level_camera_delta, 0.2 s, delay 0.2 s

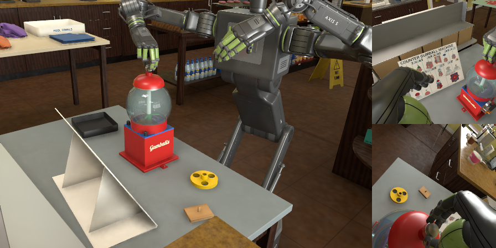R -118 341 1198, 0 100 0, 57 0 -82, 17, tips 14 31 124, 23 62 125, 6 62 125, -10 42 56, -22 42 51. L 154 233 1016, -23 86 45, 89 0 46, 96, tips 15 12 123, 21 -106 124, 4 -106 125, -13 -107 122, -28 -104 102. Base. Camera 722, 2 43 90, 100 -5 0

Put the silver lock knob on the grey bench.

R500496499500440500485t502525491i498487495m500487494r500500500l500500500 L500500499 B500500500
